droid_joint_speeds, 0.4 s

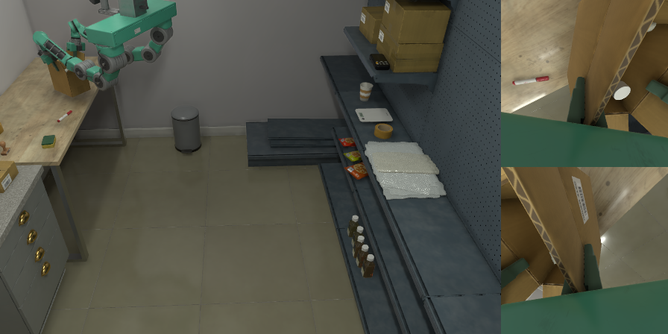R joints -14 34 34 55 129 154 146, 587 -36 1092, 4 24 -97, -17 -95 -25, 4. L joints -7 34 50 31 132 152 120, 600 105 1093, -4 -24 -97, -17 -95 24, 4. Torso joints 340. Base. Camera -1658 1963 2282, 34 -72 -60, -90 -43 0

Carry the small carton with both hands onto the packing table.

[0.00, 0.00, 0.00, 0.00, 0.00, 0.00, 0.00, 1.00, 0.00, 0.00, 0.00, 0.00, 0.00, 0.00, 0.00, 1.00, 0.000, 0.093, 0.015, 0.143]
